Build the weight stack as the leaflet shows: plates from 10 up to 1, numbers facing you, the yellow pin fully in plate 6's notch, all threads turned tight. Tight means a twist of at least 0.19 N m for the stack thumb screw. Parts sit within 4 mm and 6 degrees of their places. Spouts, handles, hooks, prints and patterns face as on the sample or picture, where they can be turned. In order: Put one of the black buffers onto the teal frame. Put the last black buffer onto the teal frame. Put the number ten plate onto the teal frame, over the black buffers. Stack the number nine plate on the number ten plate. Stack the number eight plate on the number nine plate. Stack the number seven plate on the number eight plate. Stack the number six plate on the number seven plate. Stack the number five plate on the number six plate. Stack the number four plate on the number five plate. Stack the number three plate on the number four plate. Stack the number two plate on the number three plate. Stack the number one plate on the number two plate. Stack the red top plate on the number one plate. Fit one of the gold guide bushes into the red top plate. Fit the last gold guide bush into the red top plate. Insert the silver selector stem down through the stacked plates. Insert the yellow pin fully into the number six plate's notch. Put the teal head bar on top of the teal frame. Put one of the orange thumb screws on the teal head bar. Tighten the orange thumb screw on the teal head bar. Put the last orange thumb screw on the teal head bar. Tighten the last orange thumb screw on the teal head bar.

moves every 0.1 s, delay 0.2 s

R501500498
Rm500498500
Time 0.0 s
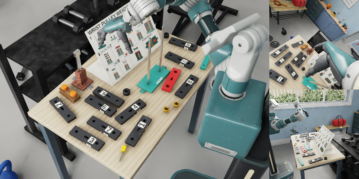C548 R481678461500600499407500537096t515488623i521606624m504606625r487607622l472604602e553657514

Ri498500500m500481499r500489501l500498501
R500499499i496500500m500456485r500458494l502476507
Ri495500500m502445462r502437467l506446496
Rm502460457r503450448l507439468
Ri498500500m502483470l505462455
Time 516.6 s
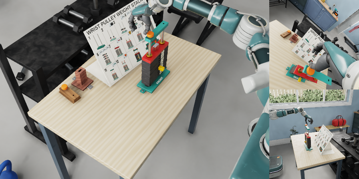C548 R503692507498600500417499556040t515522624i524577625m506577625r490540566l478539560e594654450

R507500506t497490500
R509500505t497490500
R511500503t497489500
R512500501
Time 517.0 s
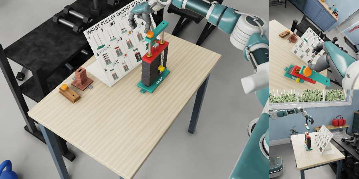C548 R504692511498600500417499556043t516519624i524577625m506577625r490540566l478539560e593654450

R512500498t499488501
R509500495t501490501
R504499496t502496501
Rt502503500
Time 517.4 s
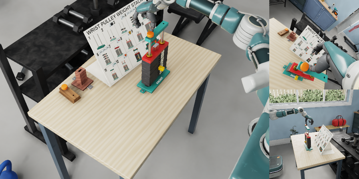C548 R509693512498600500418499557053t512510624i524577625m506577625r490540566l478539560e597654450

Rt502508500
R500499498t502509500
Rt503509500
Rt503508499
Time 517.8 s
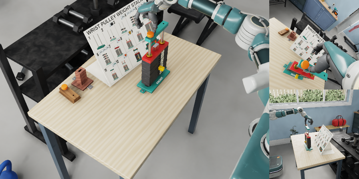C548 R509693512499600500417499556051t513511625i524577625m506577625r490540566l478539560e597654450

R499499499t503506499
R496499504t503505499
R496499506t503502500
R504499502500500500500t501499500
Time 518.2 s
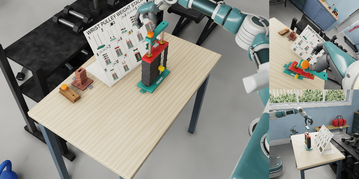C548 R509693512498600500417499556044t515519624i524577625m506577625r490540566l478539560e596654450

R513499496t499497501
R516499490
R513499487t499498500
R507499485
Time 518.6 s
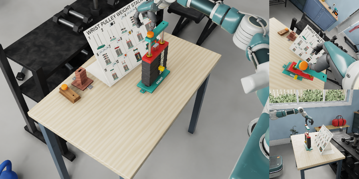C548 R512693512498600500417499556045t516517624i524577625m506577625r490540566l478539560e599654450

R504500484
R502501484
R501501486
R501501487
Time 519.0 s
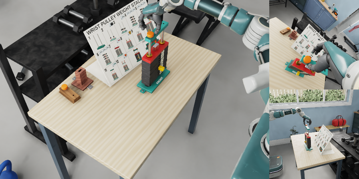C548 R514693507498600500417499556046t515517624i524577625m506577625r490540566l478539560e605655450

R501500488
R501500492
hold
hold
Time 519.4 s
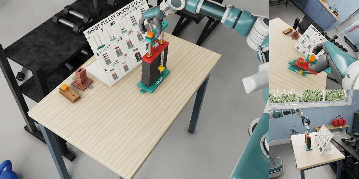C548 R514693502498600500417499556046t515517624i524577625m506577625r490540566l478539560e608655449

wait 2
Rt500501500m500499500
Rt500506500i500494500m500493500
Rt500512500i500489500m500488500
Rt500511500i500489500m500488500
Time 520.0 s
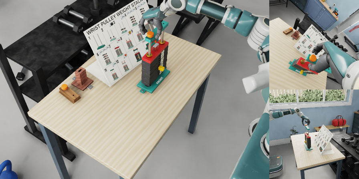C548 R514694502499600499417499556045t515517624i524577625m506577625r490540566l478539560e608655449

Rt500509500i500494500m500495500
Rt500502500i500499500m500501499
Rt500508498i499496499m500493498l500500499
Rt502525491i498487496m499484494r500500498l500500497
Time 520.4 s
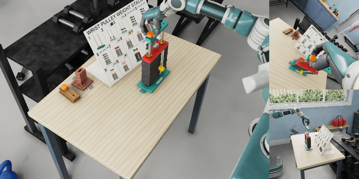C548 R514694502498600499417499556025t515528624i524567625m507569626r490540566l478539560e607655449

Rt504535484i497481493m499478491r500500497l501500497
Rt504533485i497483494m499480491r500500497
Rt502527489i498486496m499482493r500500497l501501498
Rt502525490i498487496m499483493r500500497l501501498
Rt502523492i498488497m499484494l500500498
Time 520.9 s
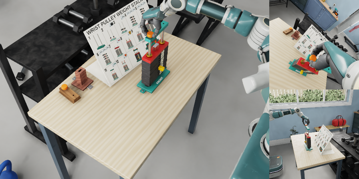C548 R514694502498600500417499556020t516530624i524565625m507567625r490540562l479540556e608655449

Rt501521493i498489497m499485495r500500497l500500498
Rt501519494i498490497m499486495l500500498
Rt501520493r500501497l500501498
Rt502521493l500501498
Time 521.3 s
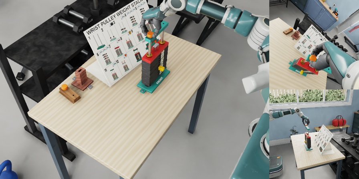C548 R514694502498600500417499556021t516530624i524564625m506566626r490540559l479540553e608655449

Rt502523492i498489496m500485494
R501499499500502500500t501522492r500501499l500501499
R501499499500505500500
R500499499500510500500
R500499499500515500500t502523492r499501499
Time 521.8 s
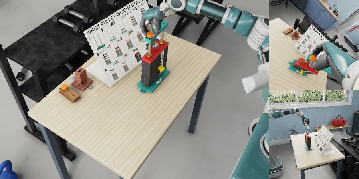C548 R514694502498600499418499558021t515529624i523564625m506566626r490541557l478541551e608655449

R501499499500518500500
R501499499500518500500e496496501
R501499499500518500500t503524491r500501500
R501499498500518499500
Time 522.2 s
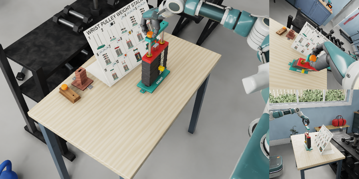C548 R514694502498600499432499573021t514529624i523564625m506566626r490542556l478542551e607654449

R501499499500518499500
R501499499500518500500
R501499498500518500500
R500499498500518500500
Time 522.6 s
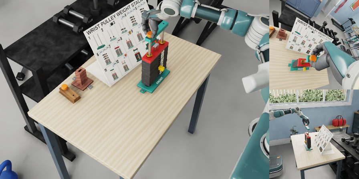C548 R514694502498600500453500588021t515529624i523564625m506566626r490543556l478542551e604653450

R500499498500518499500
R500499498500518499500t502519494i499491498m499487495
R500499499500518500500t502517495i499492498m499488496
R501499499500518500500t502519494m500487495e485497501
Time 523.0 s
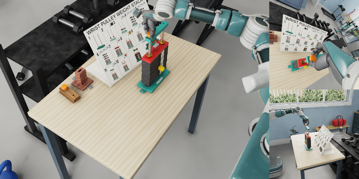C548 R514694502498600500478500597021t515529624i524564625m506566626r490543556l478542551e599653450

R501499498500517500500
R501499498500516500500t503522493i498491497
R500499498500513500500t503523492i498490497m499486494
R500499498500509499500
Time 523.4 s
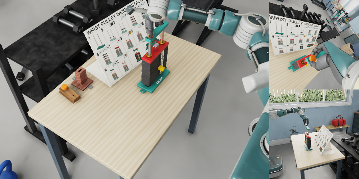C548 R513694503498600500506500600021t514529624i524564625m507566626r490543556l478542551e593652450

hold
R501499498500502500500
hold
hold
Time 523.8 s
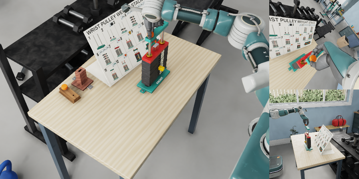C548 R513694503498600500514500599021t513529624i524563625m506566626r490543556l478542551e591652450

R501499498500503500500t505522492i498491497
R501499498500507500500
R501499498500512500500
R501499498500516500500t505523492
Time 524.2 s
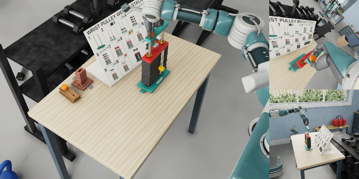C548 R513694503498600500517500598021t514529624i524564625m506566626r490543556l478542551e589652450

R501499498500518500500t505524492i498490497
R501499498499519500500
R501499498499518500500t506524492
R501499498500517500500
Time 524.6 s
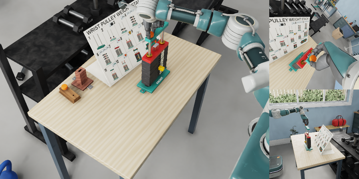C548 R513694503498600501539500592021t514529624i524563625m506566626r490543556l478542551e582653449

R501499498500513500500t507523492i499491497
R501499498500508500500
R501499498500504500500t508522493m499486495
Re494496498
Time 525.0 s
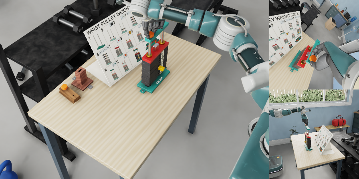C548 R513694503498600501557501582021t512529624i524563625m506566626r490543556l478542551e577653448

hold
Rt509521493i498493498m500487495
R501499498500501500500
R501499498500503500500
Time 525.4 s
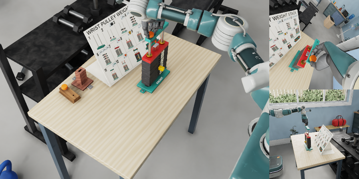C548 R513694503498600501559500581021t513529624i525563625m506566626r490543556l478542551e577652448

R500499498500506500500t509520493
R500499498500511500500
R500499498500515500500
R501499498500516500500
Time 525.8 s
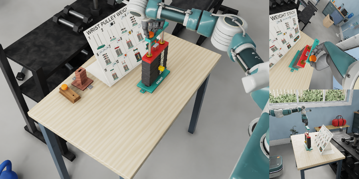C548 R513694503498600501563501578021t513529624i525563625m507566626r490543556l478542551e574652448

R501499498500516500500
R501499498500516500500t510521494
R501499498500515500500
R501499497500511500500t505521493i498493498m499485494
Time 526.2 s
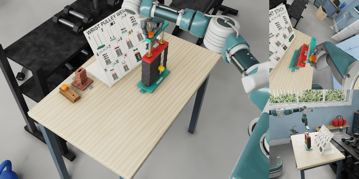C548 R513694504498600501578501562020t516529624i524562625m507566626r490543556l478542551e566652445

R502499496500507500500t499516494
R502499495500504500500t496513495i498495498
Rt495512496i499496498
Rt495512496i499497499m498486495
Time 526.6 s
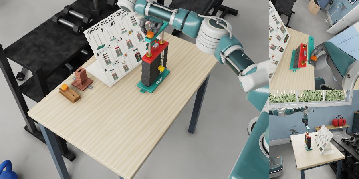C548 R513694504498600501586501550015t523534623i524560624m507566626r490543556l478542551e562652444

hold
Rt496510497i499498499m499489496
Rt499503499i500499500m501496499
Rt500499500i500501500m501500500
Rt500499500i500501500m500501500
Rt499498500i500501500m500501500
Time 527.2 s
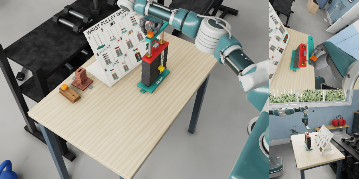C548 R513693504498600501587501550017t523532623i524561624m507567626r490543556l478542551e562652444

Rt499498500i500501499m500502499
Rt497494500i500505499m500505499r500499501l500499501
Rt494488500i499511500m500508499r500498504l500500503
Rt493489501i499512501m499505500r500499503l501498505
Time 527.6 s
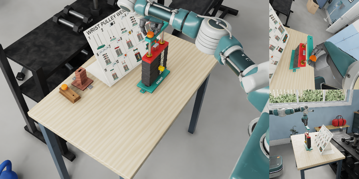C548 R514693503498600501587501549025t523528623i524566624m507570625r490543556l478542551e562652444

Rt495494501i500507501r500499506l500499503
Ri500501501r500499505l501498504
Rr500499505
Rr500500502l501499503
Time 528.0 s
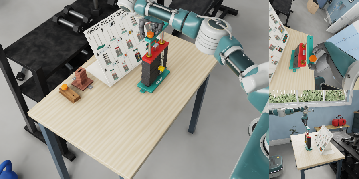C548 R513694503498600501587501550043t516518624i524576625m506575625r490541563l478540556e562652444

Rr500500502
Rt499500500
hold
R500499498500499500500
R500499498500494500500
R501499498500488500500
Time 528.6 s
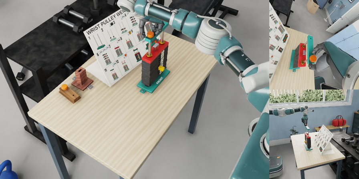C548 R513694503498600501587501550042t515518624i523575626m506575625r490540566l479539559e562652444

R501499498500480500500e523499509
R501499497500472500500
R500499496500468500500
R500499497500468500500
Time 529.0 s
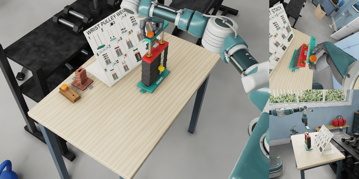C548 R513694503499600500565500576042t515518624i523575626m506575625r490540566l479539559e572652447

R500499497500468501500
R500499497500468501500e533500505
R501499497500469500500
R501498497501472500500
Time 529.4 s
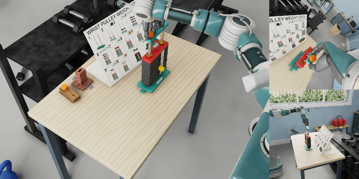C548 R513694503498600500529500596042t515518624i523575626m506575625r490540566l479539559e586653450

R500499498501480501500
R500499498500487501500
hold
R500499498500498500500
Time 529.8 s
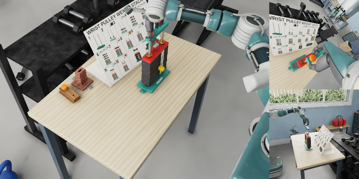C548 R513694502498600500498500600042t515518624i523575626m506575625r490540566l479539559e594653450

hold
hold
Rt500503500i500496500m500497500
R501499499t500509500i500491500m500491500
Rt500506500i500494500m500494500
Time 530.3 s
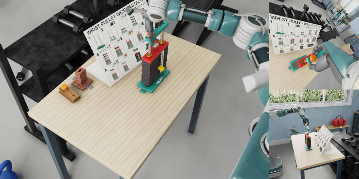C548 R513694502498600500496500600042t515519624i523575626m506575625r490540566l479539559e595653450

Rt501512497i500494498m500494498r500500499
Rt502526491i499488496m500488495r500500497l500501498
Rt504538483i498481493m499481492l501500497
Rt505538482i497481493m499480491r500500497l501500497
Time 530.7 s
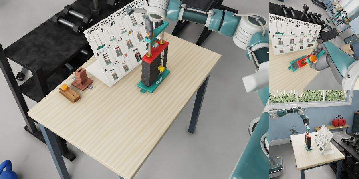C548 R513694502498600500496500600024t515529623i523566625m506568625r490540566l479539559e595653450

Rt504531486i497484495m499482493r500500497l501501498
Rt503526490i498487496m500485494r500500497l501500498
Rt504529487i498485495m500483493r500500497l500500498
Rt504533485i498483494m500481492r500500497l500500498
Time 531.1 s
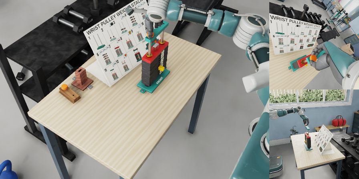C548 R513694502498600500496500600020t515531623i523564624m505568625r490540562l479540555e595653450

Rt504531486i498484495m500482493l500500498
Ri498485495m500483493r500501497l500501498
Rt502524491i498489497m500486495
Rt502521492i498490497m500488495l500501499
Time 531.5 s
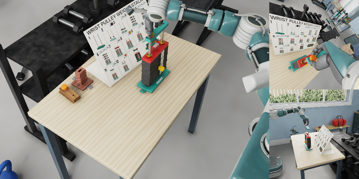C548 R513694502498600500496500600019t516531623i524564625m505567625r490540558l479540553e595653450

Rt502520493i498491497r499501499l500501499
Rt502519493
R500499498500501500500m500489496r500502499l500501499
R500499498500503500500
R501499498500505500500t502521493i498490497m500488496
R501499498500509500500t503525490i498488496m500485494
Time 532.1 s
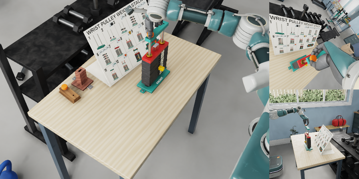C548 R513694502498600500498500600020t515531623i524564625m505568625r490543556l478542551e594653450

R501499498500513500500t504529488i498486495m500483493
R501499498500515500500t505530487i498485495
R501499498500514500500e486497500
R501499498500510500500t507529488i497487496
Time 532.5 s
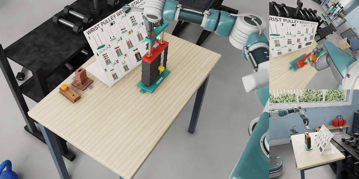C548 R513694502498600500514500599020t512531623i524563624m506568625r490543556l478542550e590653450

R502499498500506499500
Rt509528489i497489496
R502499498500502500500t510527489m499483493
Rt510526490i498489496m499484493
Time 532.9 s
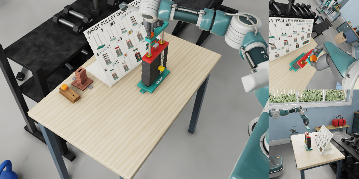C548 R513694503498600501523500597020t511531623i524563625m506568625r490543556l478542550e588652450

Rt511525490i498490496
Rt511525491
R502499498500503499500m499485494
R502499498500506499500t511526490m499484494
R502499498500509500500
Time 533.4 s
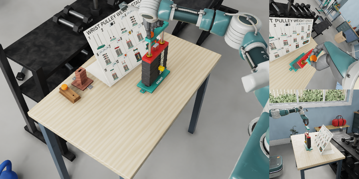C548 R513693503498600501525500597019t514531623i524563624m506568625r490543556l478542550e587652450

R503499498500512500500
R503499498499513500500t507526489i498489496m499482492
R503499497499513500500t502523490
R504499496500510500500t497518493m499481492
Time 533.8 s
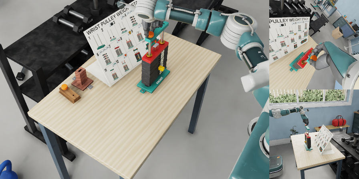C548 R512694503498600501538500592012t523537622i523561624m506568625r490543556l478542550e583652450

R505499495500506499500t494515493m499485494
Rt494514494i498491497m499483494
Rt493512495i499492498m499484495
Rt493510496i499493498m499485495
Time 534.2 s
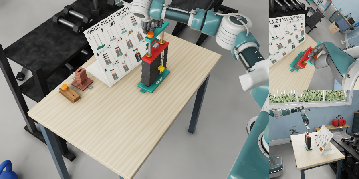C548 R512694504498600501546500589004t525544619i523558623m506568625r490543556l478542550e581652449

Rt493507497i499494498m500486495
Rt494504499i499496499m500488496
Rt492497501i499501500m499492497r500499502l500499501
Rt490484504i500510501m499502499r500498507l501499503
Rt490475504i501516501m499508500r500498506l501498507
Rt489474504i500516501m500508500l500499505
